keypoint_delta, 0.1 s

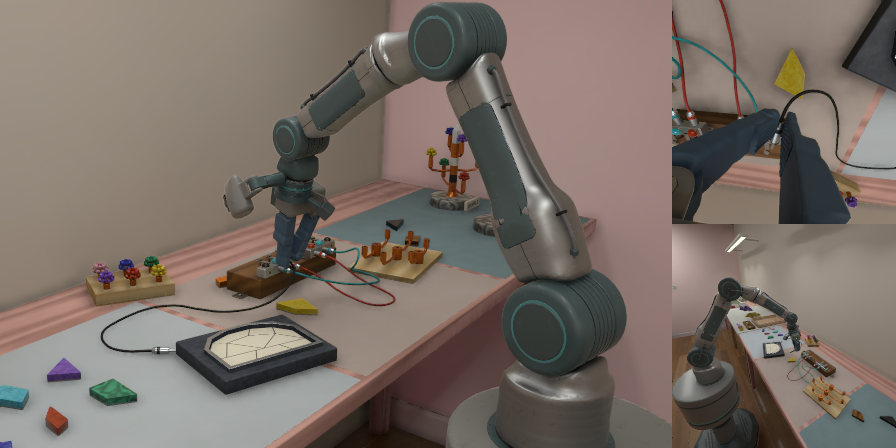R -79 511 1440, -11 98 18, -75 4 -66, 8. Base. Camera 604, 1 29 96, 100 -3 0

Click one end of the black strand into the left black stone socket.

R497514513516504481527505483 B500500500
